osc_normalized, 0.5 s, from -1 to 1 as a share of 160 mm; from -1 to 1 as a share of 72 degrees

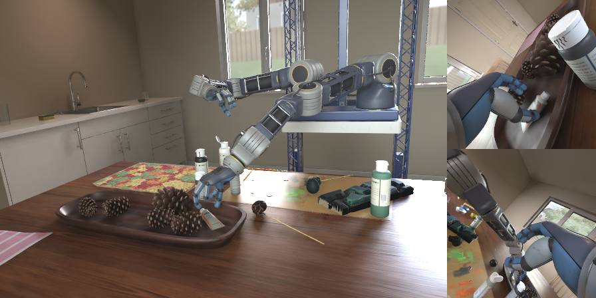R 569 -337 279, 28 56 -78, 58 55 60, 43, tips 12 12 104, 20 67 105, 6 67 106, -8 34 55. L 886 -288 56, 20 -19 -96, -77 57 -27, 45, tips 13 -8 105, 20 -66 105, 5 -66 105, -9 -34 55. Camera 1618 125 416, -88 -42 -24, -41 91 -7

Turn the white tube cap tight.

[0.000, 0.000, 0.000, 0.000, 0.000, 0.000, -0.06, 0.000, 0.000, 0.000, 0.000, 0.000, 0.000, 0.000, 0.000, 0.000, 0.000, 0.000, 0.000, -0.189, 0.062, 0.509, 0.000, 0.000, 0.000, -0.03, 0.000, 0.000, 0.000, 0.000, 0.000, 0.000, 0.000, 0.000, 0.000, 0.000, 0.000, 0.000]
